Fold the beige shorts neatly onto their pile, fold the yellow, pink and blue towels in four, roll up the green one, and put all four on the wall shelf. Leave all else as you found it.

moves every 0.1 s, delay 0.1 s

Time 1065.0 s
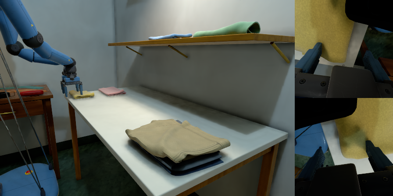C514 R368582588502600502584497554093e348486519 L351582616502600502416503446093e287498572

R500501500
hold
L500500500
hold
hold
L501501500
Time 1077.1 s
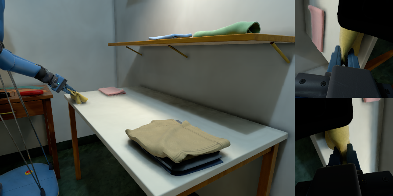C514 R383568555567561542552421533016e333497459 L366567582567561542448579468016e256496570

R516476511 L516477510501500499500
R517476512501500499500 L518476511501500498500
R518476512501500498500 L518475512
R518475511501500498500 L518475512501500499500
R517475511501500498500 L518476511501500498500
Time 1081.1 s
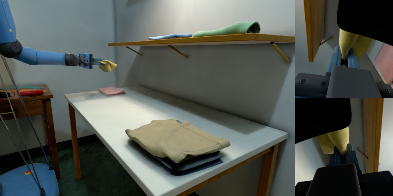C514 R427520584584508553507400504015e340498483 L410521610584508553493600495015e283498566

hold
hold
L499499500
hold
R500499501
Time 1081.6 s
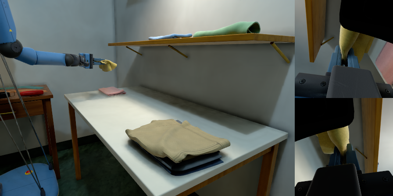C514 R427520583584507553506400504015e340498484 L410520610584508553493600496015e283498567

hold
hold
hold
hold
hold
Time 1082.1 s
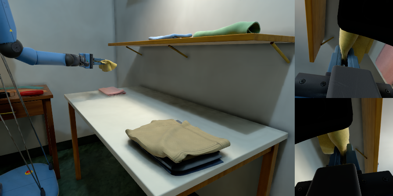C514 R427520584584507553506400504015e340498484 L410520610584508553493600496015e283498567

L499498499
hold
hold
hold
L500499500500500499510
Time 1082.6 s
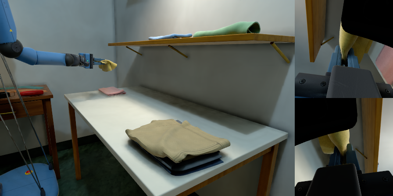C514 R427520584584507553506400504015e340498484 L410520610584508553493600496015e283498567

L500499500500500499506
hold
hold
L500500500500500500490
L500500500500500500505
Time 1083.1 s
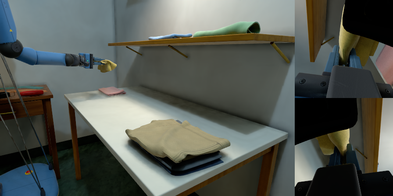C514 R427520584584507553506400504015e340498484 L410520610584507553494600496017e283498567

L500499500500500500508
hold
hold
hold
hold
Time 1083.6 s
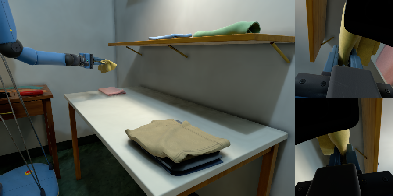C514 R427520584584507553506400504015e340498484 L410520610584507553494600496025e283498567

hold
hold
hold
hold
hold
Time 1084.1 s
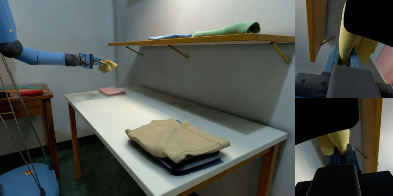C514 R427520584584507553506400504015e340498484 L410520610584507553494600496025e283498567

hold
hold
hold
hold
hold
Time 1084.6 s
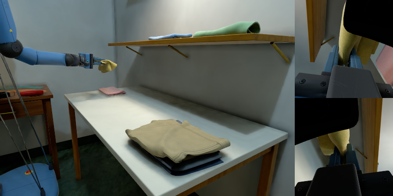C514 R427520584584507553506400504015e340498484 L410520610584507553494600496025e283498567

R500499499 L500500500500500500496
R500498499
R499497499 L500499500
R499496500 L499497501
R499494501499500501500 L499495502500499502500
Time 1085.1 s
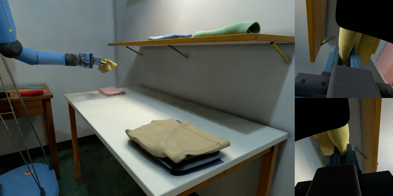C514 R427519583584507553506400504015e340498483 L410520610584507553494600496021e283498567

R499491502499500502500 L499492503499499503496
R498486504499500502500 L498488504498500503500
R497482506498500503500 L496483506498500503496
R495477508498500503500 L496477508498500503500
R494474510498500503500 L495474510498500503496
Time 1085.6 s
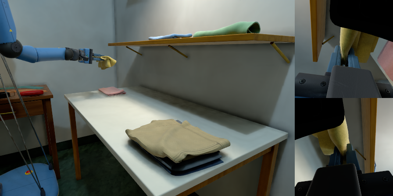C514 R426512585584513553511401507015e340498483 L409513612584513553489599493016e282498566

R494470511498500503500 L494470511498500504500
R494468512498500504500 L493468511498500504500
R494468513497500504500 L494467512498500504500
R494468513497500504500 L494467513497500504496
R493470512498500503500 L494469512498500503500
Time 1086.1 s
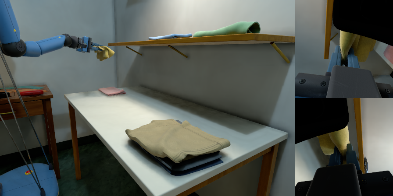C514 R423498591583520552517402511015e342497488 L406498618583520553483598490015e281498567

R493471512499500503500 L493472512499500502500
R494473512499500502500 L493473512499500502500
R494474513 L493473512
R493474513 L493474512
R493474512499500501500 L493475513
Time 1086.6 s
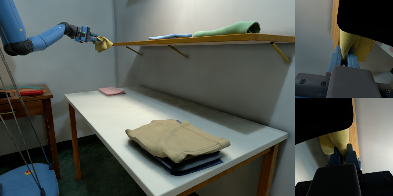C514 R419482598582524552521403513014e344495498 L402482625582525552479597487015e285498568

R493476512 L493476513499500501500
R493477513500500501500 L493477512
R493478512500500501500 L493478512
R493479512 L493479512
R493480511 L494479512500499501500
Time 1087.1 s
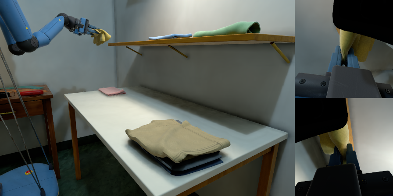C514 R416469605582526552522403514014e346492508 L399469631582526551478597486015e290497572

R494481510499500501500 L494481511
R494483510 L494483510
R494485510 L494485510
R495486509 L495486509499500501500
R495487507 L495487507
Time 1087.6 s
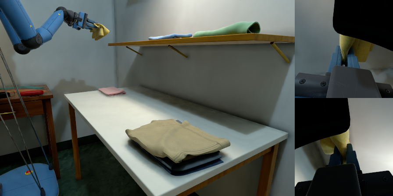C514 R412459612581527551523404515014e347488516 L395459638581527552477596486015e296496576

R497493504 L497492504
R499498501 L499498501500500500506
hold
R500499499
hold
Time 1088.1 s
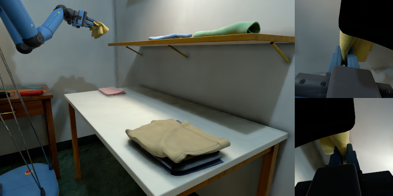C514 R411456613581527551523404515014e347486519 L394456640581528552477596485014e298495578

hold
hold
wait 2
B501500500
B505499500
B510498500
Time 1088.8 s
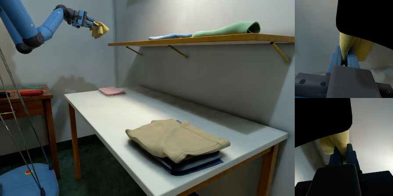C514 R411456613581527551523404515014e347486519 L394456640581528552477596485014e298495578

B515497500
B519497500
B524496500
B528495500
L501500501 B530495500
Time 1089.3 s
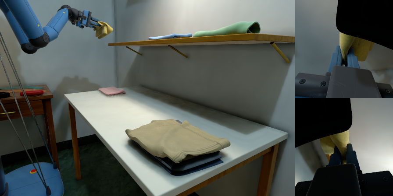C514 R419456616581527551523404515014e355486523 L402456643581528552477596485014e306495582

B532495500
B534494500
B535493500
B534494500
B534494500
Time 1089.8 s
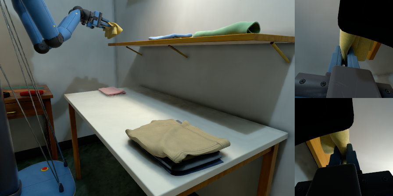C514 R436456624581527551523404515014e372486530 L419456650581528552477596485014e323495589

B533494500
B530495500
B527496500
B524496500
B520496500
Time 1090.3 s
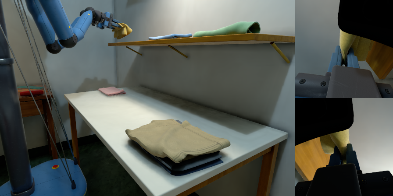C514 R453456630581527551523404515014e388486536 L436456657581528552477596485014e339495596

B515497500
B510498500
B505499500
hold
hold
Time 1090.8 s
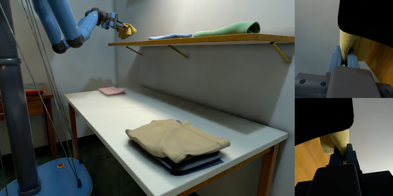C514 R460456633581527551523404515014e395486539 L443457660581528552476596485014e346495598

hold
hold
hold
hold
hold
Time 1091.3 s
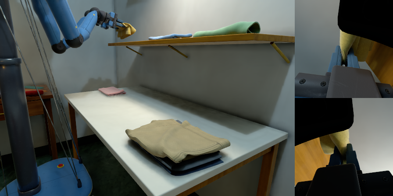C514 R459456633581527551523404515014e395486539 L442456659581528552477596485014e346495598

hold
R506499504500500499500 L506499504500500499500
R513499509501500499500 L513499509501500499500
R516500511501500499500 L516500511501500499500
R517501511501500499500 L517501511501500498500
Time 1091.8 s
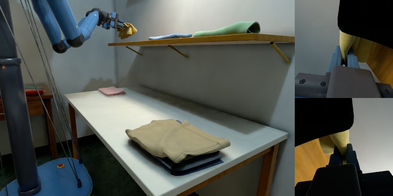C514 R462456635582526552522403514014e397485540 L445456661581526552478596486014e348495599

R517501511501500498500 L517501511501500498500
R515501510501500498500 L515500510501500498500
R515500509501500498500 L514500510502500498500
R515500509502500498500 L514500510502500498500
R515501510 L515501510501500498500
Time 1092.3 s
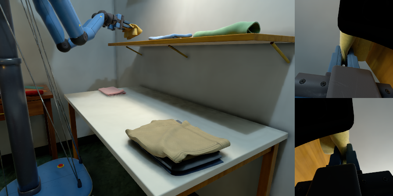C514 R471457641583522552519403512014e401482544 L455457667582522552481597488014e353493603

R515502510501500498500 L516502510501500498500
R516502510501499498500 L516502510501500498500
R516502510501499498500 L515502510501500498500
R516502510501500499500 L516502510
R516503510 L516503510501500499500
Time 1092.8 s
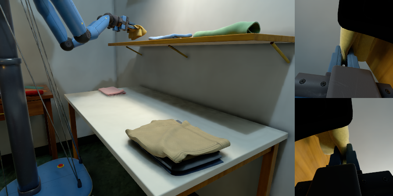C514 R479458646583519553516402510014e405479547 L462458673583519553484598490014e358490606

R517503511 L517503511
R518505512 L518505512
R518506511 L518506512
R516507510 L516506510
R512507507 L512507507
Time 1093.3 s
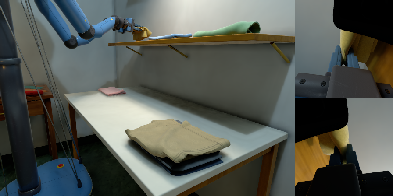C514 R490460653583518553515402510014e410473552 L473460679583517553485598491014e364486610

R507506504 L507507504500500500500
R501507500 L501508500499500501500
R497508498500500501500 L497508498
R495509497499500501500 L495509497499500501500
R494509496499500501500 L494509496499500502500
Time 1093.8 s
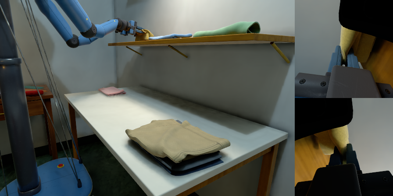C514 R493465655583519553516402510014e411471553 L477465681583519553484598490014e366485611

R494509496499500502500 L494508496499500502500
R494507496499500502500 L494507496499500502500
R493506495498500502500 L493507495499500502500
R491506494498500503500 L491506494498500503500
R491505494498500503500 L491505494498500503500
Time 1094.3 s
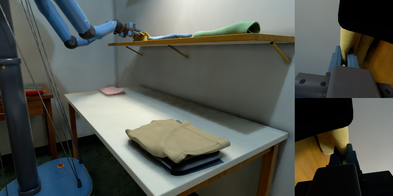C514 R490470653582523552519403513014e410474551 L473470679582523552481597488014e363487609

R491505494498500503500 L491504494498500503500
R491505494498500503500 L491505495498500503500
R491505495498500503500 L491505495498500503500
R491505495498500503500 L492505495498500503500
R491505494498500504500 L492505494498500504500
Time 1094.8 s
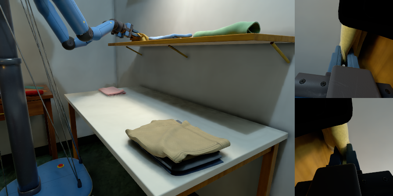C514 R485472650581529551525404516014e407477549 L468473676581529551475596484014e360489607

R492505494497500504500 L491505494497500504500
R492504495497500504500 L492504494497500503500
R495502497 L495502497499500502500
L498500499500500501500
hold
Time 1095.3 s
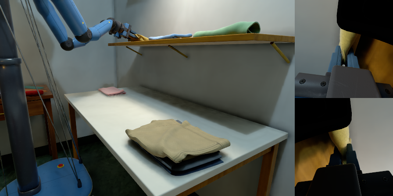C514 R481475647579536550530407519014e406478547 L464475674579535550470594481014e358490606

hold
hold
hold
hold
hold
R499499499500500500510 L500499500500500500510
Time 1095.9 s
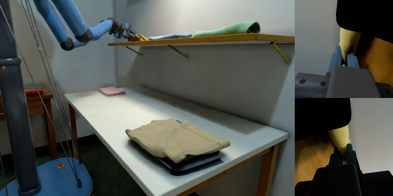C514 R481475647579536550530407520014e406478547 L464475674579536550470593481014e358490606

R499498499500501500509 L500498500500500500509
R499498499 L499498499
R498498499500500500508 L498498499
R497498499 L497499498
R497499498 L497499498
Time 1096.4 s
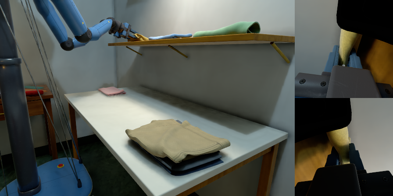C514 R480474647579536550530407519024e405478547 L464474673579536550470593481023e358490606

R497499497 L497499498
R496499497 L496499497500500500503
R495500497 L495500497
R494500496 L494500496500500500504
R493500496 L493499496
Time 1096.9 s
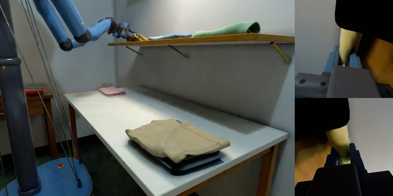C514 R478474645579536550530407519026e404480546 L462474672579536550470593481027e356491605

R493499495 L493499495
R492500495 L492500495
R492500495 L492500495
L495500497
R499500499
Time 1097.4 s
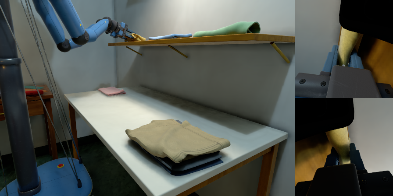C514 R474474643579536550530407519026e402482544 L458474670579536550470593481027e353493603

hold
hold
hold
R499498499501500499503 L500498499
R499494499502500497500 L500495499502500498500
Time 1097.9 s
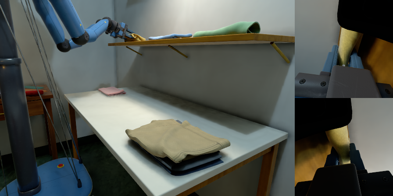C514 R475474643579536550530407519026e402482544 L458474670579536550470593481027e353493603

R500491500504500495500 L500491499503500495500
R500490500504500494500 L499490499504500493500
R500491500504500493500 L499490500504500493503
R500491500505500493500 L500490500504500494500
R499491500504500494500 L500491500505500494500
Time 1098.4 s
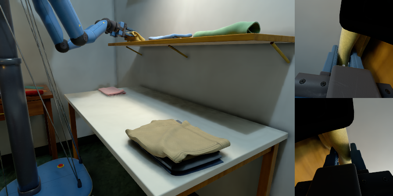C514 R475470643582524552520403513029e401483542 L458470669582525552479597487027e351494601

R499491499504500494500 L500492499505500493500
R500493499504500494505 L499493499503500494504
R499494499503500496500 L499494499502500496500
R499494499501500498509 L499494500502500498503
R499495499501500499500 L499495500501500499500
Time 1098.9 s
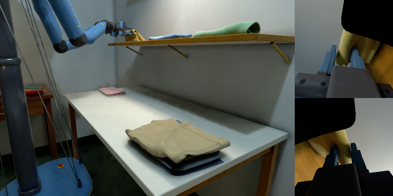C514 R474466643584513553511401506037e400484540 L457466669584513553489599493038e348495600

R499496500501500499504 L499496500501500499504
R499496499501500498500 L499497499501500499500
R499496499 L499497499
L499497499500500499500
hold
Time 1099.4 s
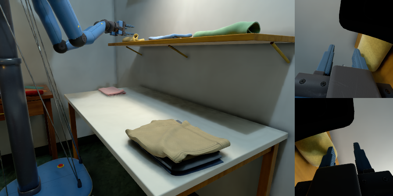C514 R474464642584510553509401505042e400485540 L457464669584511553490599494041e348495600

hold
L500500500
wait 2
R500495499499500502500 L500496500499500502503
R501491498498500503503 L499491501498500503504
R501489498497500504500 L499488501497500504500
R501489498496500506506 L499489502497500505505
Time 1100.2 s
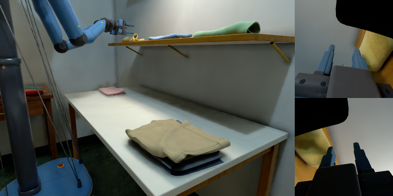C514 R474462642584513553511401506042e400484541 L457462669584514553488599493044e350494601

R502488498496500507500 L498488502496500506500
R502489498495500507504 L498489503496500507503
R502491498494500508500 L498491503495500509500
R502492498493500511504 L499492503493500511505
R504494498492500513500 L500494505491500513500
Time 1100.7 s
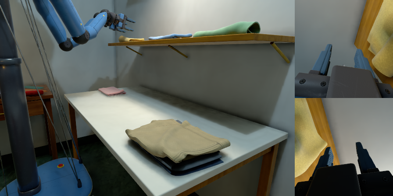C514 R475456641581528551524404515052e403480546 L456456670581528551476596485052e357491606

R506495499491500514504 L501495506491500514504
R507496499490500515500 L502496506491500514500
R508496500490500515504 L503497507491500515503
R509497500491500514500 L504497508491500514500
R508498500492500513503 L504497508491500513504
